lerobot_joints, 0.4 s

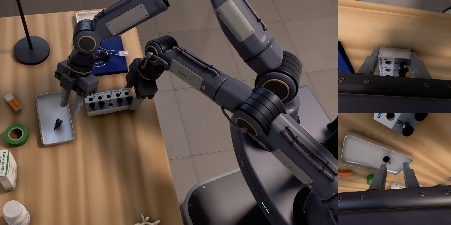R joints 42 40 26 79 -13 44 -49, 577 -390 911, 37 28 -89, -48 87 8, 31. L joints -64 95 1 26 -29 68 65, 396 -392 860, 34 -5 -94, 15 99 0, 60. Torso joints 515. Camera 665 220 1941, -28 -42 -86, -91 39 11
{"right_j1.pos": 42.4, "right_j2.pos": 40.0, "right_j3.pos": 25.5, "right_j4.pos": 78.9, "right_j5.pos": -13.5, "right_j6.pos": 43.6, "right_j7.pos": -48.8, "right_grip.pos": 29, "left_j1.pos": -64.3, "left_j2.pos": 95.5, "left_j3.pos": 1.3, "left_j4.pos": 25.6, "left_j5.pos": -28.6, "left_j6.pos": 67.8, "left_j7.pos": 65.0, "left_grip.pos": 54, "t1.pos": 515.3}

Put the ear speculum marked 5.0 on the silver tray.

{"right_j1.pos": 31.1, "right_j2.pos": 36.3, "right_j3.pos": 14.4, "right_j4.pos": 78.9, "right_j5.pos": -19.3, "right_j6.pos": 53.5, "right_j7.pos": -28.9, "right_grip.pos": 29, "left_j1.pos": -64.3, "left_j2.pos": 95.6, "left_j3.pos": 1.3, "left_j4.pos": 25.4, "left_j5.pos": -28.6, "left_j6.pos": 67.9, "left_j7.pos": 65.0, "left_grip.pos": 49, "t1.pos": 515.3}
